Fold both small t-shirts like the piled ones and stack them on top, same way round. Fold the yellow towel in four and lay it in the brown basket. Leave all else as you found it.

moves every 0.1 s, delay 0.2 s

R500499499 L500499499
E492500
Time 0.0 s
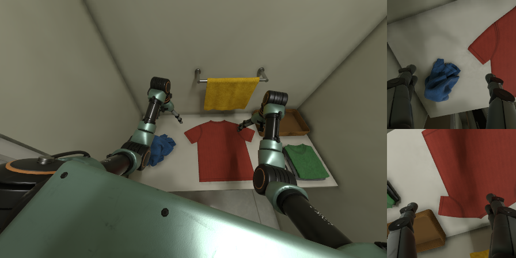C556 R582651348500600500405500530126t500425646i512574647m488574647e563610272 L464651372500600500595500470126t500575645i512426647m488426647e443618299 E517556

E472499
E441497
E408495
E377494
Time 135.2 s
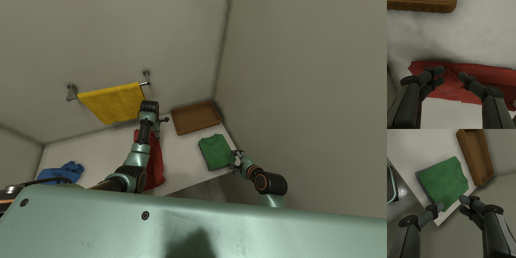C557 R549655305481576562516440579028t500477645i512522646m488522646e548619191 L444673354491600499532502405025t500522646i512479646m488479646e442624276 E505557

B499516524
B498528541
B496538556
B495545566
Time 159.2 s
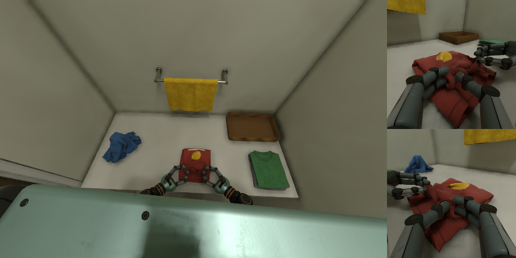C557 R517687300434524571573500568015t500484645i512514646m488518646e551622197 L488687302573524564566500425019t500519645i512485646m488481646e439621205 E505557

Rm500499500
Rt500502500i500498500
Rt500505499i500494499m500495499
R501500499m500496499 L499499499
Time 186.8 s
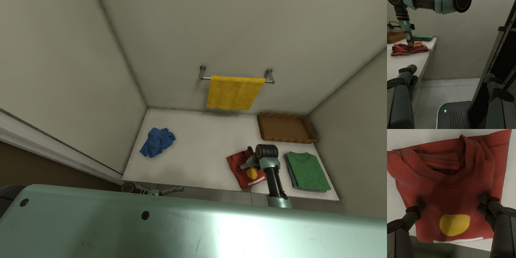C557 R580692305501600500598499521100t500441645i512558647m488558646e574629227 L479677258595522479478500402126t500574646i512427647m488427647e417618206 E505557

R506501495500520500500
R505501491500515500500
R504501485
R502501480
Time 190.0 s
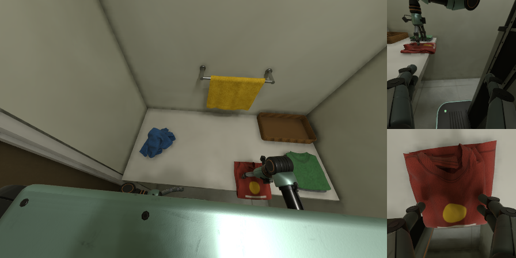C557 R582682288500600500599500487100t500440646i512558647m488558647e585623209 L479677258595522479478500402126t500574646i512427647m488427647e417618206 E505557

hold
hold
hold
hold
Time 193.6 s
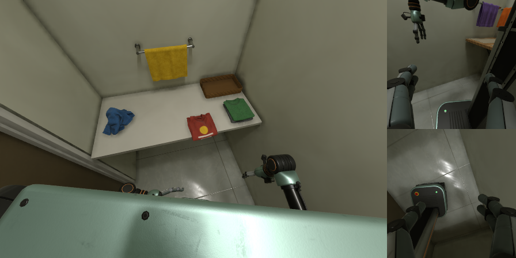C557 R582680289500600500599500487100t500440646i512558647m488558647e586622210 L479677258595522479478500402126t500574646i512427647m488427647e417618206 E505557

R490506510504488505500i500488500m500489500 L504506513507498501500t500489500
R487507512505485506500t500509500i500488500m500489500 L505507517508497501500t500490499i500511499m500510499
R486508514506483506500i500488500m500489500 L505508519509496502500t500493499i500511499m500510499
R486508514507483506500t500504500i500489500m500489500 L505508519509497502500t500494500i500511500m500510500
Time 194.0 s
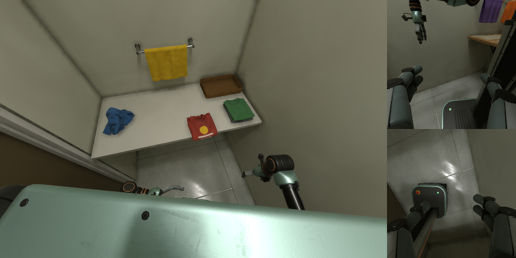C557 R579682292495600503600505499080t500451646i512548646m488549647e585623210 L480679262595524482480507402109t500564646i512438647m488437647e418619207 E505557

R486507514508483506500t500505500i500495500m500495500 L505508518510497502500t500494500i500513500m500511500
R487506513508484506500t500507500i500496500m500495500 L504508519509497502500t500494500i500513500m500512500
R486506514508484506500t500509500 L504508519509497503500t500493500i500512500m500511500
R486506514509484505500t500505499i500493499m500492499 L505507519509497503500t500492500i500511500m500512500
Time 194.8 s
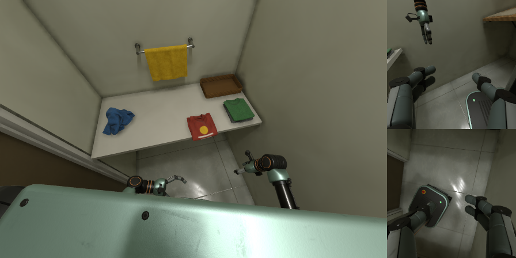C557 R567688304475595519587514547054t500462645i512534646m488534647e580626214 L484686278595532498487531406068t500547646i512462646m488462647e423623213 E505557

R487503516512485503500 L505506520509497503500t500498500i500505500m500505500
R487503516513486502500 L504506521510497503500t500490498i500511498m500511498
R486502516513486502500 L504505521510497504500t500497500i500502500m500502500
R486502516513486501500 L504505521510497504500t500498500i500497500m500497500
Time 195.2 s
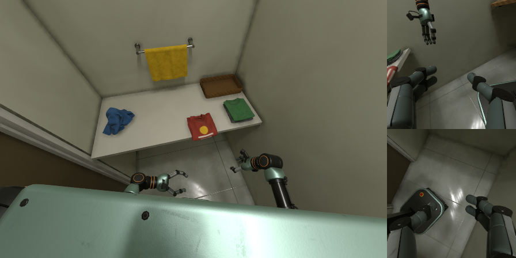C557 R562690311466590527574508567054t500463645i512535646m488535646e577627216 L486689287593536506489543410057t500539646i512465646m488465647e426625216 E505557

R488501516513487500500 L504505520510498504500i500494501
R489501516514488500500 L504504521510498504500
R489501516515488499500 L504503522510498504500
R488500516515488499500 L504504521510498504500
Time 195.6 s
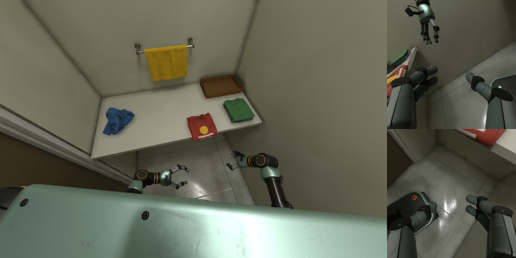C557 R557691318460584536560495580055t500463645i512535646m488535646e574628219 L488692296591539515490555417054t500536646i512465646m488465647e429626219 E505557

R489500516515489498500 L504503522510497504500
R489500517515489497500 L504503522510497504500
R490500517515490496500 L504502522510498505500
R490500517516490496500 L505502523510498505500
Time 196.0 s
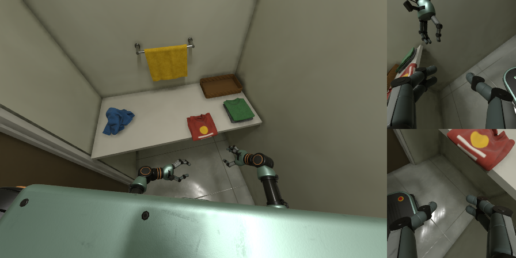C557 R552691326455576546546476586055t500463645i512535646m488535646e571629221 L490693305588541524489566426055t500536646i512465646m488464647e432628223 E505557

R491499516516491495500 L504501523510498505500
R492499516516492494500 L504501522510498505500
R492499516516492493500 L504500522511498506500
R493499516516493493500 L504500522511498506500
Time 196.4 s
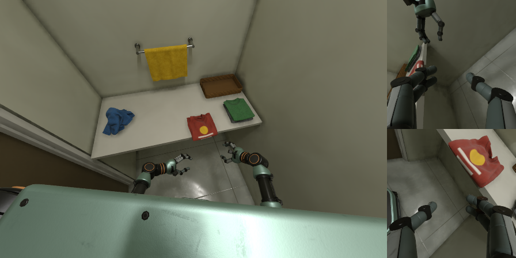C557 R548691333453568556531454583055t500463645i512535646m488535646e568630224 L492694315585543532486575436055t500537646i512465646m488464647e436629228 E505557

R493499516516493492500 L504499523511498506500
R494500515515494491500 L505499523510498506500
R495500515515495490500 L505498523510498506500
R496500515515496489500 L504497523510498506500
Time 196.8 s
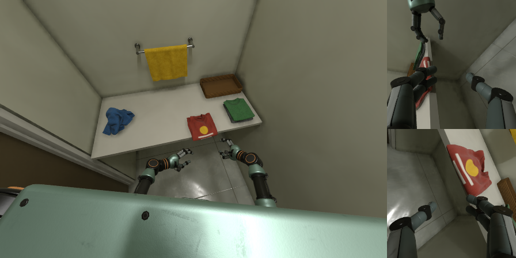C557 R545691341453560565517434573055t500463645i512535646m488535646e564630227 L494695325580544541481583447055t500537646i512465646m488464647e439630232 E505557

R495500515514496488500 L504497523510499507500
R496501514513496488500 L505496523511499507500
R496501513513497487500 L505496523511498507500
R497502512512497486500 L505496523510498507500
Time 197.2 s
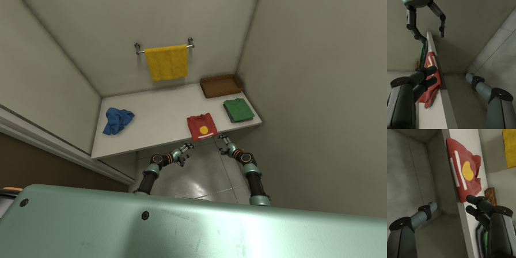C557 R544691347458553574500419558055t500463645i512535646m488535646e561631230 L496694335575544549474588460055t500537646i512465646m488464647e443630236 E505557

R498502509510498488500 L504496518508499506500
R499501506507499492500 L502496512505499504500
R499500503 L501497505503499502500
R499499500501500498500 L500498501
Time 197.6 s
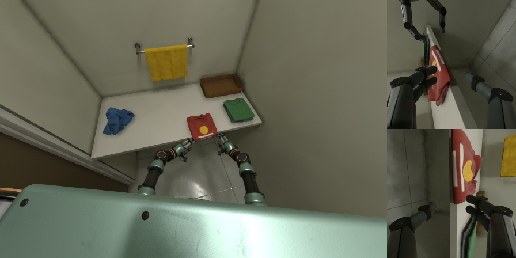C557 R543692352464548580483412545055t500463645i512535646m488535646e557631233 L498693344570544556467590471055t500537646i512465646m488464647e447630241 E505557

hold
R500499499
hold
hold
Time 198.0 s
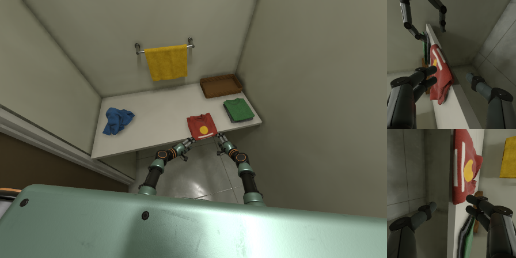C557 R543692353465547581481412543055t500463645i512535646m488535646e557631234 L498692345570544557467590472055t500537646i512465646m488464647e447630242 E505557

hold
R500498499
hold
hold
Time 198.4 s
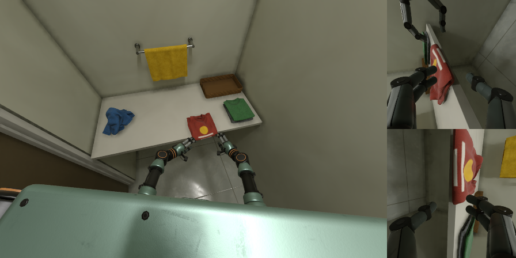C557 R543692353465547581481412543055t500463645i512535646m488535646e557631234 L498692345570544557467590472055t500537646i512465646m488464647e447630241 E505557

hold
R499500503 L502500503
R497500507 L503500507
R495501512 L505501512
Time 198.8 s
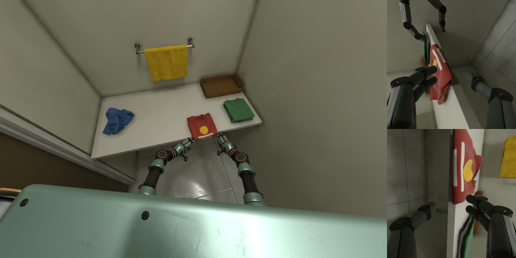C557 R543692353465547581481412543055t500463645i512535646m488535646e557631234 L498692345570544557467590472055t500537646i512465646m488464647e447630242 E505557

R494502514500500501500 L506502515500500501500
R494501516 L507502517
R494502516 L506502516
R494502516 L506502515
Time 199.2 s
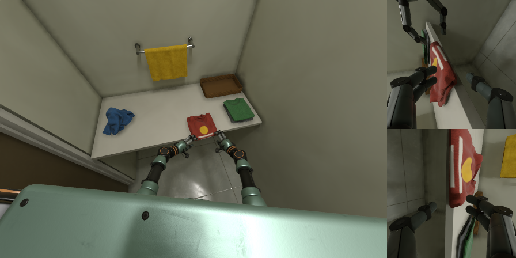C557 R541693358465547581482412543055t500463645i512535646m488535646e556630239 L500693351569544557466590472055t500537646i512465646m488464647e449630247 E505557

R494502515 L506501515
R496501512 L505500512
R497500508 L503500508
L502500503
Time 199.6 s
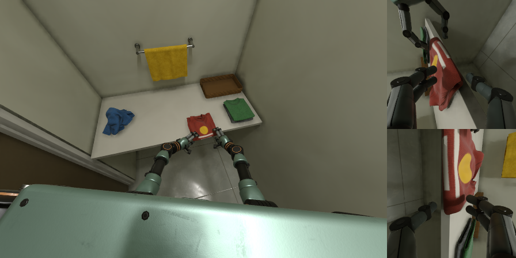C557 R538694365465547581482412543055t500463645i512535646m488535646e555629247 L503694357569544557466590472055t500537646i512465646m488464647e450629255 E505557

R499499500
hold
hold
hold
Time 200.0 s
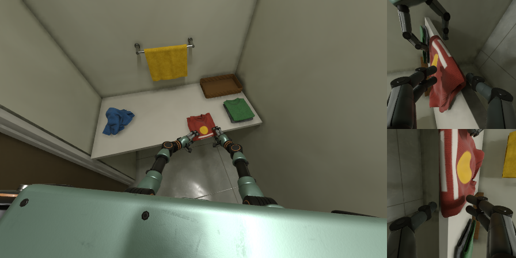C557 R538695367465547581482412543055t500463645i512535646m488535646e555629249 L503695359569544557466590472055t500537646i512465646m488464647e451629257 E505557

hold
Rt500505500i500495500m500495500 Lt500495500i500505500m500505500
hold
Lt500495500i500505500m500505500
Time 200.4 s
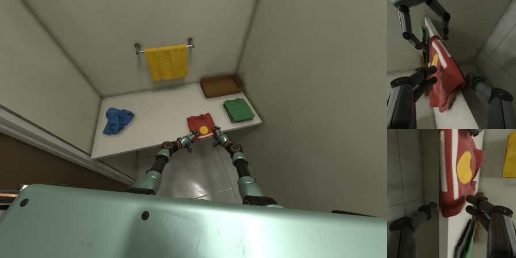C557 R538695367465547581482412543055t500463645i512535646m488535646e555629250 L503695359569544557466590472055t500536646i512465646m488464647e451629257 E505557

Rt500505500i500495500m500495500 Lt500495500i500505500m500505500
Rt500505500i500495500m500495500 Lt500495500i500505500m500505500
Rt500505500m500495500 Lt500495500i500505500m500505500
Rt500505500i500496500m500495500 Lt500495500i500505500m500505500
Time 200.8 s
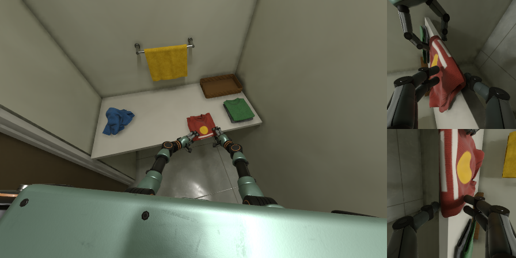C557 R538695367465547581482412543043t500469645i512530646m488530647e555629250 L503695359569544557466590472043t500530646i512470647m488470647e451629257 E505557

Rt500505500i500496500m500495500 Lt500495500i500505500m500505500
Rt500505500i500496500m500495500 Lt500495500i500505500m500505500
Rt500505500i500496500m500495500 Lt500495500i500505500m500505500
Rt500505500i500496500m500495500 Lt500495500i500505500m500505500
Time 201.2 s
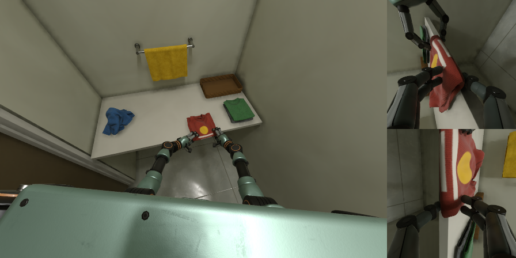C557 R538695367465547581482412543032t500475645i512525646m488524646e555629250 L503695359569544557466590472031t500525646i512476647m488476647e451629257 E505557

Rt500505500i500496500m500495500 Lt500495500i500505500m500505500
Rt500505500i500496500m500495500 Lt500495500i500505500m500505500
Rt500505500i500496500m500495500 Lt500495500i500505500m500505500
Rt500505500i500496500m500495500 Lt500495500i500505500m500505500
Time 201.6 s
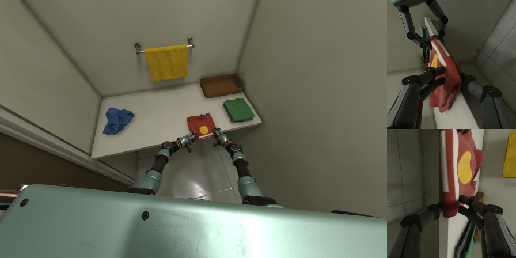C557 R538695367465547581482412543022t500481645i512521646m488519647e555629250 L503695359569544557466590472020t500519646i512482647m488481647e451629257 E505557

Rt500505500i500496500m500495500 Lt500495500i500505500m500505500
Rt500505500i500496500m500495500 Lt500495500i500505500m500505500
Rt500505500i500495500m500494500 Lt500495500i500505500m500505500
Rt500505500i500495500m500494500 Lt500494500i500506500m500506500
